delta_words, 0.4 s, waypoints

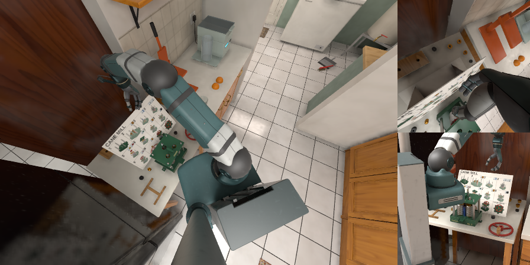R -361 606 448, -5 74 -67, 29 65 71, 36, tips 15 21 124, 24 72 125, 7 72 125. Base. Camera 929, 0 90 44, 100 0 0

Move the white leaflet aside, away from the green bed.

R left 28 up 3 near 2 tipaway 1 ccw 26 tipleft 6 close 1t501500500i500500500m500500500 B500500500
